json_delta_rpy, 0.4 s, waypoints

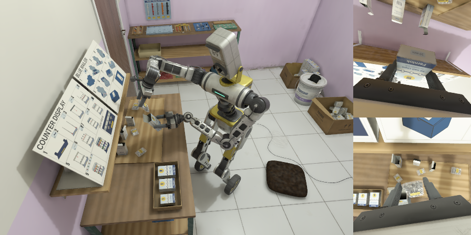R 475 -310 347, 37 -30 -88, -48 -87 10, 56. L 453 -223 213, 82 -57 1, 57 82 -1, 67. Base. Camera 965 527 1104, -49 -53 -69, -70 71 -4

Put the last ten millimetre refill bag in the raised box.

{"right": {"position": {"x": 35.8, "y": 45.0, "z": 2.8}, "rotation": {"roll": 4.0, "pitch": -4.3, "yaw": -6.3}, "grip": 0.49}, "left": {"position": {"x": 0.1, "y": 0.0, "z": -0.1}, "grip": 0.58}}
